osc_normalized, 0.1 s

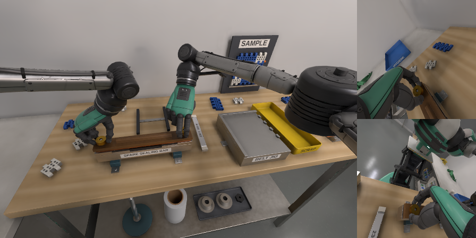R 515 -122 950, -1 2 -100, -91 42 1, 23, tips 16 27 125, 24 64 126, 6 66 125, -10 43 56, -22 42 51. L 519 129 948, 2 0 -100, -17 -99 0, 24, tips 15 -26 125, 24 -63 126, 6 -67 126, -11 -43 56, -22 -42 51. Base. Head -12 31. Camera 147 -19 1300, 76 -17 -63, -20 -98 3

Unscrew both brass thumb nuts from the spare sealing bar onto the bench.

[0.000, 0.000, 0.000, 0.000, 0.000, 0.000, 0.45, -0.002, -0.016, 0.002, 0.006, 0.003, 0.003, 0.000, 0.008, 0.001, 0.000, 0.000, 0.000, 0.000, 0.000, 0.000, -0.002, -0.003, -0.001, 0.005, 0.004, -0.009, 0.44, 0.001, 0.009, 0.001, 0.001, -0.007, 0.001, -0.002, -0.007, 0.000, 0.000, 0.000, 0.000, 0.000, 0.000, 0.000, 0.000, 0.000, 0.000, 0.000, 0.000]
